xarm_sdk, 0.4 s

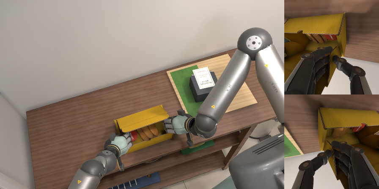R 490 -38 124, 68 19 -70, -5 97 22, 0, tips 0 -9 145, 23 9 146, 0 8 147, -23 7 147. L 537 160 123, 51 -49 -71, 52 83 -21, 0, tips 0 10 144, 23 -7 147, 0 -6 147, -23 -4 146. Base. Camera 70 283 1226, 46 -23 -86, -54 -84 -6
right.set_servo_cartesian([489.9, -38.4, 124.2, 162.7, 42.5, 171.0])
right.set_gripper_position(0)
right.move_thumb(0.0, -8.6, 144.5)
right.move_index(23.0, 8.6, 146.4)
right.move_middle(0.0, 7.6, 146.8)
right.move_ring(-23.0, 6.8, 147.0)
left.set_servo_cartesian([537.0, 159.8, 123.3, -163.5, 42.4, 159.4])
left.set_gripper_position(0)
left.move_thumb(0.0, 10.2, 144.5)
left.move_index(23.0, -6.6, 147.4)
left.move_middle(0.0, -6.3, 146.8)
left.move_ring(-23.0, -4.2, 146.2)
base.move(0.0, 0.0, 0.0)

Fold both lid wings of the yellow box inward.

right.set_servo_cartesian([490.9, -35.8, 125.4, 163.2, 41.9, 172.1])
right.move_thumb(0.0, -1.7, 142.0)
right.move_index(23.0, 3.2, 144.3)
right.move_middle(0.0, -0.2, 143.7)
right.move_ring(-23.0, 4.7, 145.7)
left.set_servo_cartesian([537.3, 161.8, 125.7, -163.6, 41.4, 159.2])
left.move_thumb(0.0, 3.2, 142.5)
left.move_index(23.0, 0.2, 144.4)
left.move_middle(0.0, -1.3, 144.8)
left.move_ring(-23.0, -1.3, 145.2)
base.move(0.0, 0.1, 0.0)
